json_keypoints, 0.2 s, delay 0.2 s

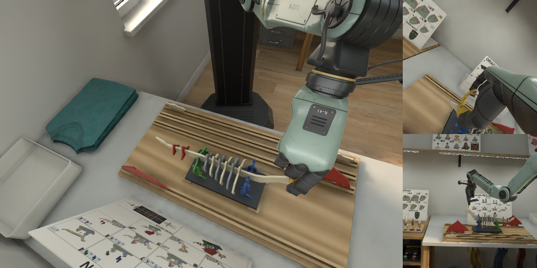R 763 146 252, -2 -6 -100, 94 -35 0, 43, tips 19 15 148, 19 99 150, 8 54 76, -14 51 67. Base. Camera 936 26 656, -52 -17 -84, -10 99 -14
{"arm": {"points": [765.7, 152.9, 372.3, 734.1, 156.6, 252.4, 792.8, 134.9, 252.6], "thumb": [19.2, 14.5, 148.4], "index": [19.0, 98.7, 149.7], "middle": [8.0, 53.7, 76.0], "ring": [-13.7, 51.3, 67.4]}, "base": [0.0, 0.0, 0.000]}

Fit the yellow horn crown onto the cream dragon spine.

{"arm": {"points": [763.9, 153.5, 364.2, 740.1, 154.6, 244.2, 785.1, 138.5, 244.6], "thumb": [18.2, 23.5, 148.4], "index": [20.4, 89.2, 149.5], "middle": [8.0, 52.9, 76.7], "ring": [-13.7, 50.5, 68.0]}, "base": [0.2, 0.0, 0.000]}
